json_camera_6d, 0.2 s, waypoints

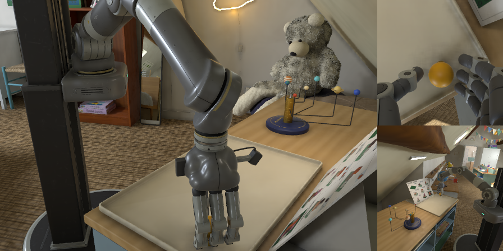R 40 196 663, 0 92 39, 21 38 -90, 60, tips 0 -43 176, 30 40 178, 0 40 178, -30 41 178. Base. Camera 1207, 0 -92 -38
{"arm": {"position": [0.040, 0.196, 0.663], "rotation": [0.977, -0.084, 0.196, 0.213, 0.377, -0.901], "gripper": 0.060, "thumb": [0.000, -0.043, 0.176], "index": [0.030, 0.040, 0.178], "middle": [0.000, 0.040, 0.178], "ring": [-0.030, 0.041, 0.178]}, "base": [0.000, 0.000, 0.000]}

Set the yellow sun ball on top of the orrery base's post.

{"arm": {"position": [0.040, 0.196, 0.663], "rotation": [0.977, -0.084, 0.196, 0.213, 0.376, -0.902], "gripper": 0.058, "thumb": [0.000, -0.040, 0.176], "index": [0.030, 0.038, 0.178], "middle": [0.000, 0.038, 0.178], "ring": [-0.030, 0.038, 0.178]}, "base": [0.000, 0.000, 0.000]}
